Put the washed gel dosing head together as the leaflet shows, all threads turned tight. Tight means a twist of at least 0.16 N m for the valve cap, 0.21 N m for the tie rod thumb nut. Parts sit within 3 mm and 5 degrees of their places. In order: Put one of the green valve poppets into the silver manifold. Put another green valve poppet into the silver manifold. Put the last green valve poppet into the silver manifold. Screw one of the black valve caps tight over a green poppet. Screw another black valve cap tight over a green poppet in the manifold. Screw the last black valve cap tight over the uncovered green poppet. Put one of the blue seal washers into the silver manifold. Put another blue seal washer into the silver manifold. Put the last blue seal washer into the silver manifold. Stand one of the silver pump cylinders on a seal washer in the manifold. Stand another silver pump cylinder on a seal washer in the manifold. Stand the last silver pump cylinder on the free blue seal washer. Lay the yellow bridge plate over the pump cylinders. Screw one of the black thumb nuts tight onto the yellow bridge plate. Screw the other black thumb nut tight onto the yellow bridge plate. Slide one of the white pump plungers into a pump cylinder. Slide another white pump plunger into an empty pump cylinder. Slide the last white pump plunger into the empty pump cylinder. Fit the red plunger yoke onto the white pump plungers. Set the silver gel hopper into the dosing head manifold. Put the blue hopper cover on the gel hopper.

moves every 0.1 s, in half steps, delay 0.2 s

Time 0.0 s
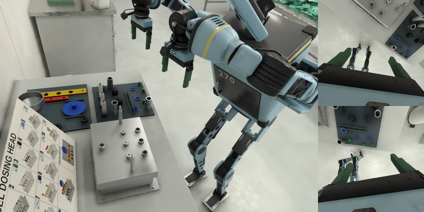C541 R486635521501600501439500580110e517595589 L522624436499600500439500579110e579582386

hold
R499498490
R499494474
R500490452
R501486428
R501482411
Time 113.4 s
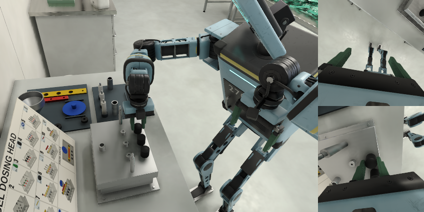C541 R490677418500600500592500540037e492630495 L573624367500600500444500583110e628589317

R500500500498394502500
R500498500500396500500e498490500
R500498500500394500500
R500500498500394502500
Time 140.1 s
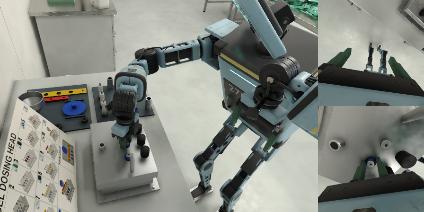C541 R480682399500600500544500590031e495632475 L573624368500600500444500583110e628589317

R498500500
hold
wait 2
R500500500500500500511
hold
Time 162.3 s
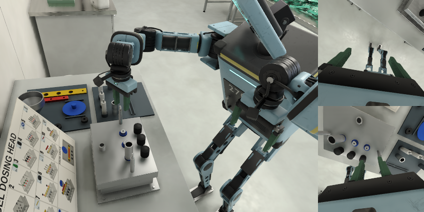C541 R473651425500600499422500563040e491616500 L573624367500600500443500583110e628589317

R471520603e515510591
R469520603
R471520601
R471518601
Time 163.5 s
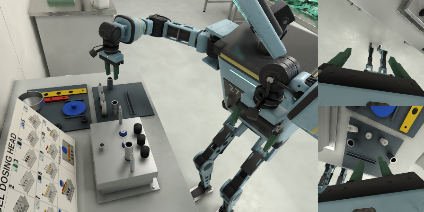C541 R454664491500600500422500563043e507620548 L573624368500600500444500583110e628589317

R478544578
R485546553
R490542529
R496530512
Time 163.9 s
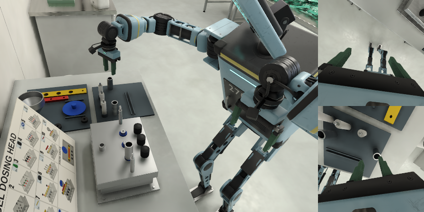C541 R448675510501600500422501563043e512621554 L573624368500600500443500583110e628589317

R500518502
R500510500
hold
R500502500
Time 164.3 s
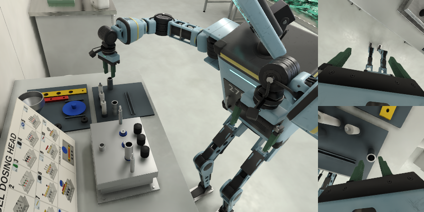C541 R448679512500600500422500563043e512622554 L573624367500600500443500583110e628589317

hold
hold
R500502500
R498512500e500494500
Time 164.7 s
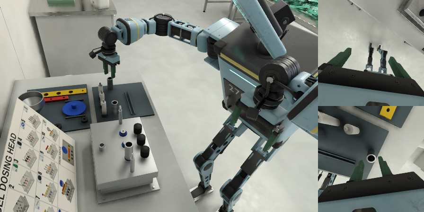C541 R448680512500600500422500563043e513622554 L573624368500600500443500583110e628589317

R498524500
R498534498
R502540500
R500528500
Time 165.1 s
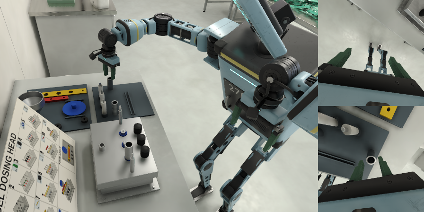C541 R448686511501600500422500563043e512622553 L573624368500600500444500583110e628589317

R500516500
R500508500
hold
R500500500
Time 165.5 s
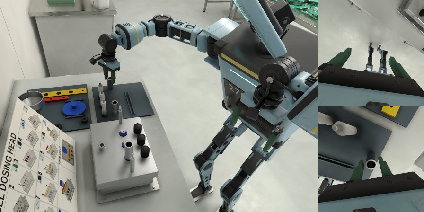C541 R448689512500600500422500563043e512622553 L573624368500600500444500583110e628589317

R500500500500500502478
hold
R500500500500500500500
hold
hold
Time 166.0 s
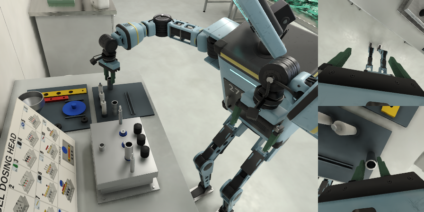C541 R448689512500600500422500563030e512622553 L573624368500600500443500583110e628589317

hold
R503480494
R510458485
R527442463
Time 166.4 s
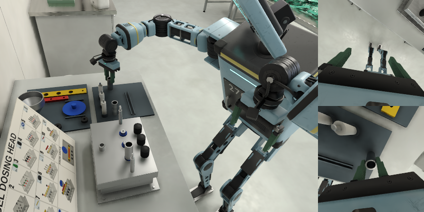C541 R448688511500600500422500563030e512622554 L573624368500600500443500583110e628589317

R544438441
R554444422
R559454415
R560464411
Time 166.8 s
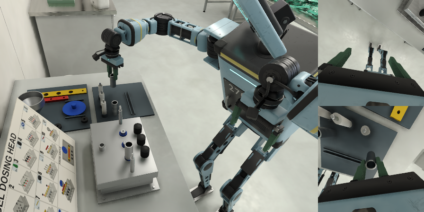C541 R456675500499600500422500563030e512620554 L573624368500600500443500583110e628589317

R562468409500500498500
R560470407e469498460
R555470404e466494453
R547470401e460496438
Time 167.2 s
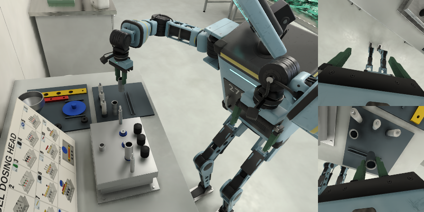C541 R469668480500600500422499563030e507621547 L573624368500600500444500583110e628589317

R543470399e459498430
R536470396
R528470393
R520470392
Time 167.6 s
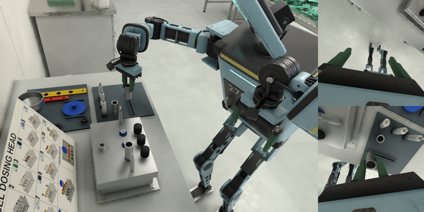C541 R478662458499600500422499563030e498620532 L573624368500600500443500583110e628589317

R514470391498500498500
R506472392e479484396
R500472389e486478391
R496474389
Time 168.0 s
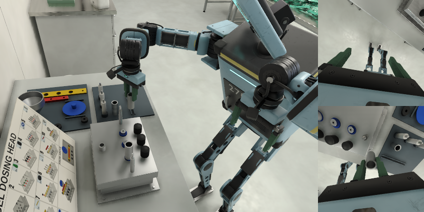C541 R481656435501600500422500563030e492618510 L573624367500600500443500583110e628589317

R496482389
R494498390
R495518397
R496540425
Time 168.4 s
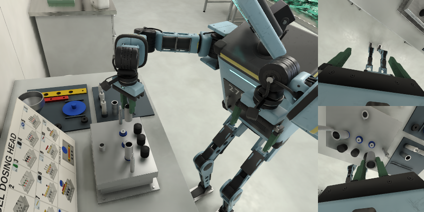C541 R480652411500600500422500563030e492615485 L573624367500600500443500583110e628589317

R496554455
R496548481
R499530496
R498518502
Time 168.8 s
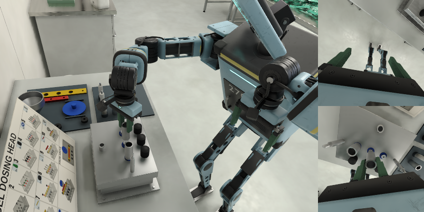C541 R480661399500600500422500563029e494619474 L573624367500600500444500583110e628589317

R500510502
R500504500
hold
hold
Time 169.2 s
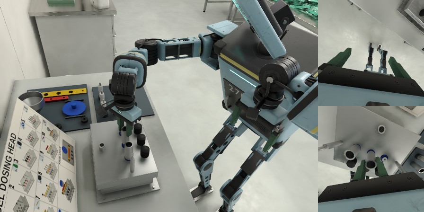C541 R480664399500600500422500563029e494620475 L573624367500600500444500583110e628589317

hold
R502500500
R502502500
R502504500
R502506500e500496502
R500508500
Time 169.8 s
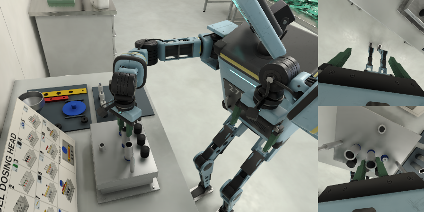C541 R480664399500600500422500563029e494621475 L573624367500600500443500583110e628589317

R500508500
R500510502
R500508500
R500508500
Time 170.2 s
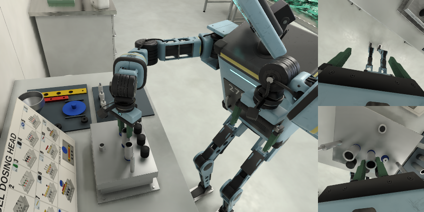C541 R480667399500600500422500563029e494621475 L573624367500600500444500583110e628589317

R500508500
R500506500
hold
hold
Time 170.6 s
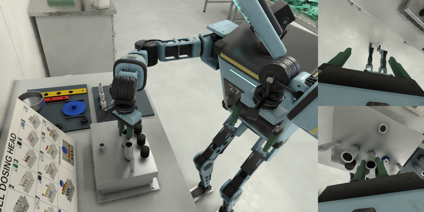C541 R480668399500600500422500563029e494622475 L573624368500600500443500583110e628589317

R500500500
hold
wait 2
R500500500500500500510
hold
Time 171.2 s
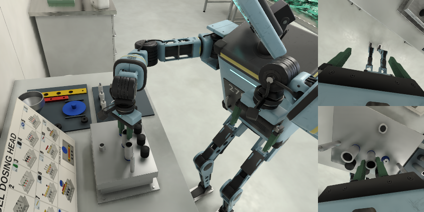C541 R480668399500600500422500563029e494622475 L573624368500600500443500583110e628589317

hold
hold
hold
R500488500
R500470502
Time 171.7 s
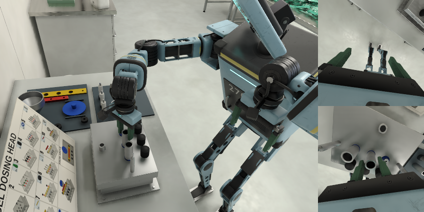C541 R480668399500600500422500563039e494622475 L573624368500600500443500583110e628589317

R493450519
R488438543
R479446570
R474464591
